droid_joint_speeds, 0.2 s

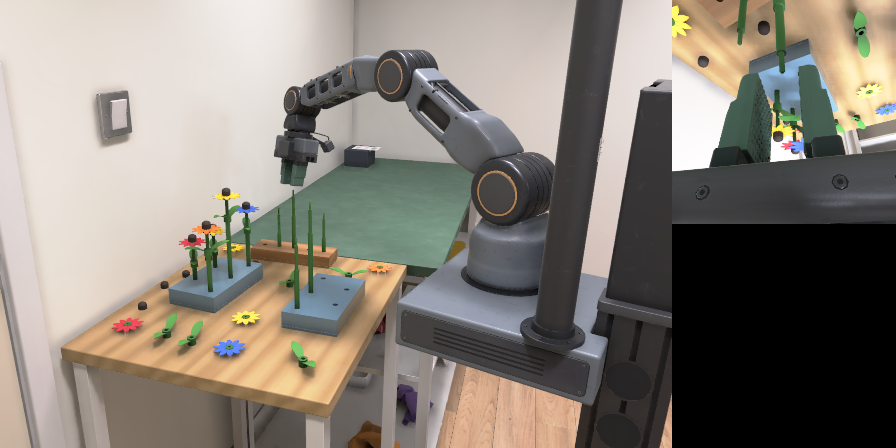R joints 16 50 60 13 73 75, 632 -121 207, 2 22 -97, -100 8 0, 22. Torso joints 534. Base. Camera -198 960 544, 52 -80 -31, -84 -55 1

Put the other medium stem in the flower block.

[0.00, 0.12, 0.13, 0.02, -0.24, -0.06, 0.77, 0.000, 0.000, 0.000, 0.00]
